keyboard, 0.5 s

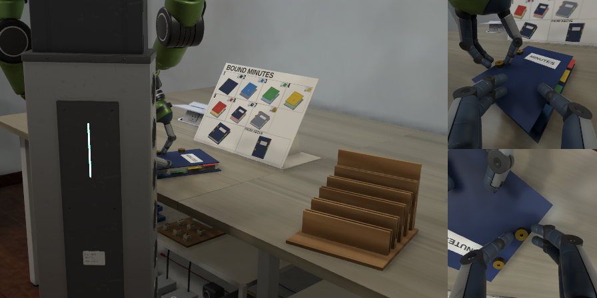R -195 519 1787, -5 100 1, -91 -5 42, 29, tips 0 -24 146, 12 22 147, -12 23 147. L -182 523 1681, 40 37 84, 87 15 -47, 50, tips 0 34 146, 12 -33 147, -12 -33 147. Base. Camera 565, 1 28 96, 100 -2 0

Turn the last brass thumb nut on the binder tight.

R> f3 w1 q48 x1 L> z3
